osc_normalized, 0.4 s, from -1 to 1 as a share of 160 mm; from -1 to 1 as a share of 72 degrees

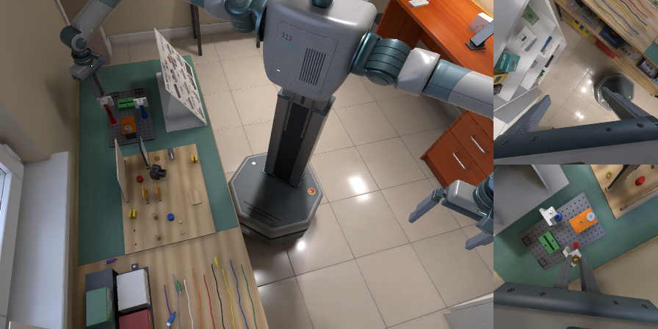R 364 -752 963, 0 0 -100, 100 9 0, 20. L 433 531 1219, 0 0 -100, 0 -100 0, 128. Base. Camera 930 214 1928, -49 -23 -84, -48 87 5

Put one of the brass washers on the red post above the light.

[0.006, -0.002, -0.114, 0.005, -0.005, 0.000, 1.00, 0.000, 0.000, 0.000, 0.000, 0.000, 0.000, -1.00, 0.000, 0.000, 0.000]
